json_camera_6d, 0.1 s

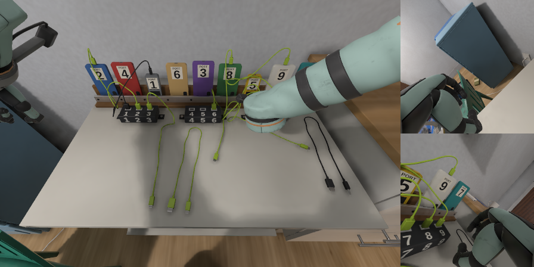R 246 -58 491, 26 30 92, 81 -58 -4, 14, tips 14 21 91, 14 58 92, 5 36 62. L -325 -18 301, 1 64 77, 100 0 -1, 15, tips 14 -20 90, 14 -59 92, 5 -37 62. Base. Head 0 33. Camera 434, 0 -63 -77
{"right": {"position": [0.246, -0.058, 0.491], "rotation": [-0.526, -0.753, 0.396, 0.810, -0.585, -0.037], "gripper": 0.014, "thumb": [0.014, 0.021, 0.091], "index": [0.014, 0.058, 0.092], "middle": [0.005, 0.036, 0.062]}, "left": {"position": [-0.325, -0.018, 0.301], "rotation": [0.003, -0.770, 0.638, 1.000, -0.002, -0.007], "gripper": 0.015, "thumb": [0.014, -0.020, 0.090], "index": [0.014, -0.059, 0.092], "middle": [0.005, -0.037, 0.062]}, "base": [0.000, 0.000, 0.000], "head": [-0.001, 0.575]}

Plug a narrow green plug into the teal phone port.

{"right": {"position": [0.265, -0.048, 0.483], "rotation": [-0.597, -0.594, 0.540, 0.733, -0.677, 0.067], "gripper": 0.014, "thumb": [0.015, 0.021, 0.090], "index": [0.014, 0.059, 0.092], "middle": [0.005, 0.036, 0.062]}, "left": {"position": [-0.325, -0.018, 0.301], "rotation": [0.003, -0.770, 0.638, 1.000, -0.002, -0.007], "gripper": 0.015, "thumb": [0.015, -0.021, 0.090], "index": [0.015, -0.059, 0.091], "middle": [0.005, -0.037, 0.062]}, "base": [0.000, 0.000, 0.000], "head": [-0.001, 0.575]}
